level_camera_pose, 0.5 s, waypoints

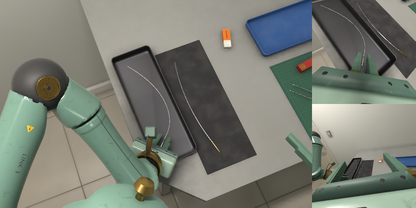R 304 635 196, -59 7 80, 80 1 60, 110. L 12 882 224, 28 73 62, 91 0 -42, 16. Camera 900, -1 94 35, 100 1 0
R576659299441507580580501560110 L503721306528573562591500458016

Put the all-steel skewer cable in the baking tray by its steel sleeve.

L503702305528573562591501458055
